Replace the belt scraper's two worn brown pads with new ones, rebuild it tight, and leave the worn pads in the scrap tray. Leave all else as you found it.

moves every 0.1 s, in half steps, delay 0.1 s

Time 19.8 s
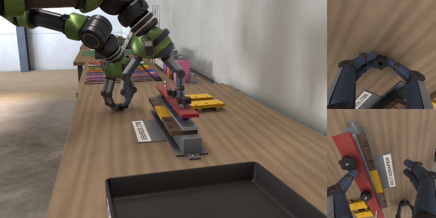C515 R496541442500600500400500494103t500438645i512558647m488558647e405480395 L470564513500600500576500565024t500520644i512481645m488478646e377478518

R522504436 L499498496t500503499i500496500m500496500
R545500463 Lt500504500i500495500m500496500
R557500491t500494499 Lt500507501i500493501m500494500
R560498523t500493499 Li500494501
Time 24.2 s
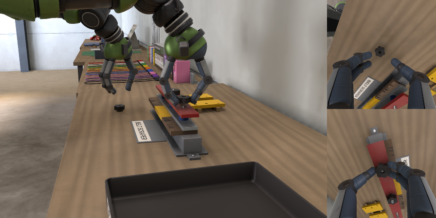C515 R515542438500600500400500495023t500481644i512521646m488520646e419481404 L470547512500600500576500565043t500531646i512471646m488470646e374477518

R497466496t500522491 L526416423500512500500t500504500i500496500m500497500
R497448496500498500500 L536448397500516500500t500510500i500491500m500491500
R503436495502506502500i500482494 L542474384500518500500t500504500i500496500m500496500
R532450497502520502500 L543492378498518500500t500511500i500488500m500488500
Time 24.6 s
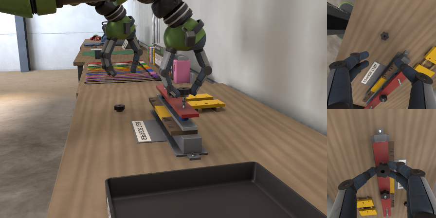C515 R515536437500600500401500483023t500481644i512521646m488520646e417481403 L475534499501600501581499559060t500539646i512462646m488463647e379478521

R566474496500532500500 L543498376498518500500t500503500i500496500m500496500
R588498496500540500500 L543500376498518500500t500510500i500490500m500489500
R593508497500542500500t500520491m500483494 L543500378498518500500t500514500i500486500m500485500
R589518498500544500500 L543500378498518500500
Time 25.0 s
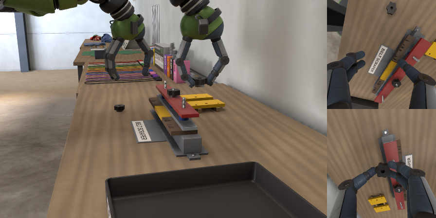C515 R526532437500600500400500501023t500481644i512521646m488520646e426481406 L482534478501600501587499550078t500548646i512453647m488453647e393481517

R585526497500544500500 L542498380498518500500
R578550496500540498500 L537498387498518500500
R568574495500536498500 L533502402498516500500m500499500
R546600497500524498500 L520520436
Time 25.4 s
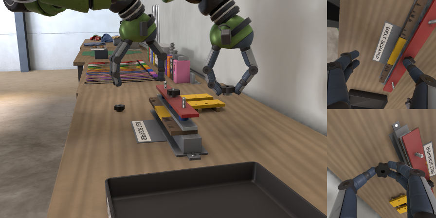C515 R541538436500600500403499526023t500481644i512521646m488520646e441478411 L490534458500600500591500541099t500558646i512443647m488442647e406481508

R524612500500514498500 L509538468
R506610501 L501546494
R498596502 L502542502
R496572503 L524528512
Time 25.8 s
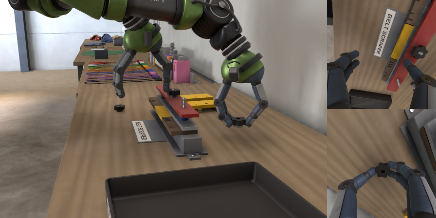C515 R546556436500600500406500534023t500481644i512521646m488520646e450475415 L492540452500600500593500538099t500559646i512443647m488442647e411480503

R496548501t500515494i500486495m500487496 L548514521
R498526500500500500500t500505499i500495499m500496499 L554502534
Rt500499500i500501500m500501500 L543498542
Rt500498500i500502500m500502500 L518498552t500503499
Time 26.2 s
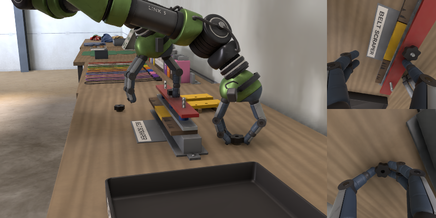C515 R546565436500600500406500534024t500480644i512522646m488521646e454474416 L499542455500600499593500538097t500557646i512443647m488442647e414480501

R496500501t500497500i500503500m500503500 L497500557
Rt500496500i500504500m500504500 L472500553502498500500t500503499
Rt500492500i500507500m500508500 L454498540
Rt500490501i500508501m500509501 L445498513t500497501
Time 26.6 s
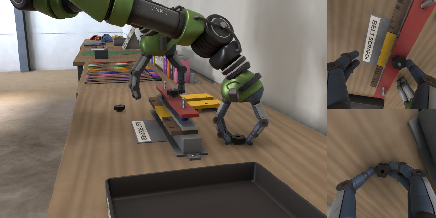C515 R546565436500600500406500534031t500476644i512524646m488524646e455473416 L500542463500600499593500537105t500564644i512443647m488442647e412480504

Rt500491501i500508501m500509501 L447498486t500494502
Rt500497501i500506501m500507501 L463498461t500493502
Ri500505501 L483498446t500490502
L508498438t500489502
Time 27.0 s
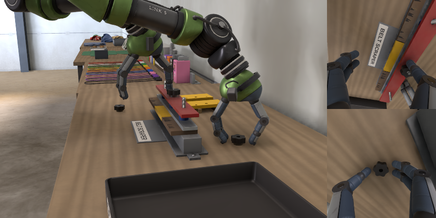C515 R546565437500600500406500534047t500468645i512532646m488532647e454474416 L492543463500600501592500540104t500563645i512443647m488442647e407481508

Rt500504499i500497499m500497499 L533496438t500494501
Rt500509498i500491499m500491499 L551498464
Rt500514496i500487497m500487497 L554498495t500506500
Rt500497501i500499501m500500501 L541498528t500507499
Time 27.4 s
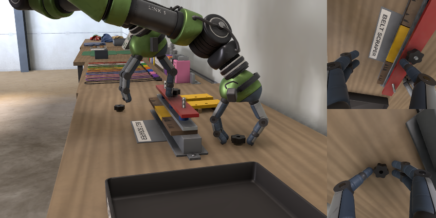C515 R546565435500600500406500534038t500474644i512529646m488529646e455473416 L497542454500600500592500538092t500551647i512443647m488442647e413480502

Ri500503501 L523498545t500509499
Ri500506502 L505498542t500508498
Rt500494501i500506501m500505501 Lt500506499
hold
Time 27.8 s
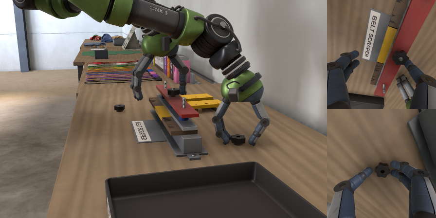C515 R546565435500600500406500534040t500471645i512528646m488528646e454473416 L502542459500600500593500537101t500560646i512443647m488442647e415480502

Rm500504500
Lt500498500
hold
Lt500497500
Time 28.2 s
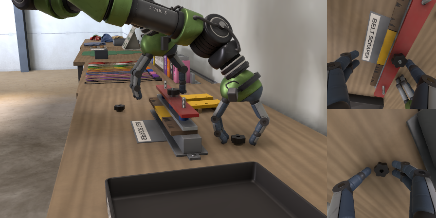C515 R546565436500600500406500534046t500468646i512531647m488531647e454473416 L501542460500600500593500538104t500563645i512443647m488442647e414480503

Lt500496501
Rm500500501 Lt500495501
Rm500499500
Lt500495501
Rt500501500i500500501 Lt500494501
Rm500498500
Lt500493501
Ri500499500 L489498508
L481498521t500493501
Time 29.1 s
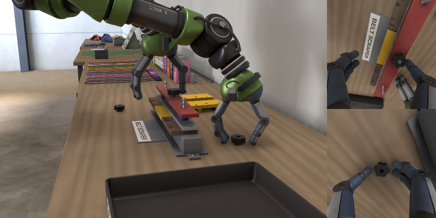C515 R546565436500600500406500534045t500468646i512531647m488531647e454473416 L501542460500600500593500538102t500561645i512443647m488442647e414480503

L466500528t500492502
L449500524
Ri500498500 L444500505t500490502
Ri500497500 L450498478t500488502
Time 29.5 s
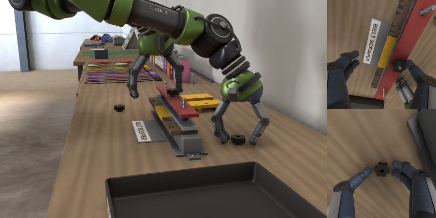C515 R546565436500600500406500534045t500469645i512532647m488530647e454474416 L499542464500600500593500538104t500563645i512443647m488442647e410481506

L470498454
L493498442t500492501
L518498447t500498500
L536498460t500501500
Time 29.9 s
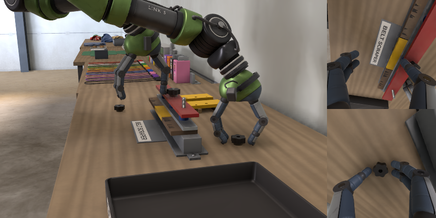C515 R545565436500600500406500534043t500469645i512529647m488530647e454473416 L491542460500600500592500539092t500552647i512443647m488442647e408481506

L546498483t500506499
L546498511t500508499
Ri500500501 L534498535t500510498
Ri500500501 L516498552t500511498
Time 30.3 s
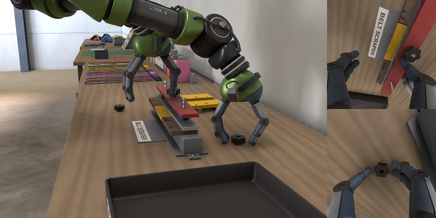C515 R546565436500600500406500534043t500469645i512529647m488530647e455473416 L498542454500600500593500538092t500551647i512443647m488442647e414480501

Ri500501500 L491500558t500510498
Ri500499500 L468500556t500505499
Ri500499500 L453500536t500501500
L445500511t500497501
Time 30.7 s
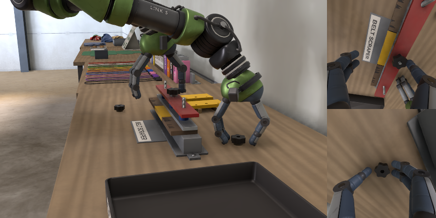C515 R546565436500600500406500534044t500469645i512530647m488530647e455473416 L500542462500600500593500537106t500565644i512443647m488442647e412480505

L452498481t500495501
Ri500501500 L467498459t500493502
L490498447t500491502
L515496439t500491502
